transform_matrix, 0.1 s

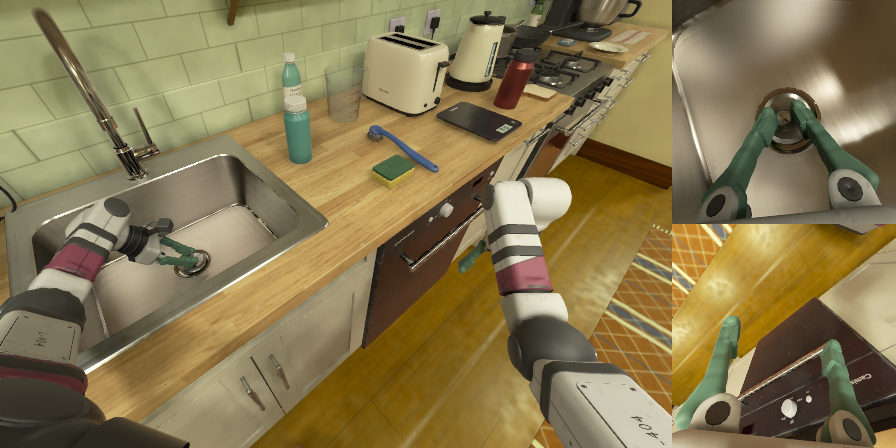R 562 -212 834, 0 0 -100, 0 100 0, 100. L 462 501 769, 41 -42 -81, -71 -70 0, 18. Camera 128 21 1357, 67 18 -72, 26 -97 0
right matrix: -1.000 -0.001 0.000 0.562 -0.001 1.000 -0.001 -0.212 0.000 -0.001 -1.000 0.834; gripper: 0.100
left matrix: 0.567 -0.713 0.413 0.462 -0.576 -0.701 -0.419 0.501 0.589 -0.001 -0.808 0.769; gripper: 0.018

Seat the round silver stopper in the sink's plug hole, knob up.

right matrix: -1.000 0.000 0.000 0.562 0.000 1.000 -0.001 -0.212 0.000 -0.001 -1.000 0.834
left matrix: 0.566 -0.714 0.412 0.463 -0.580 -0.701 -0.416 0.502 0.586 -0.003 -0.810 0.763; gripper: 0.000
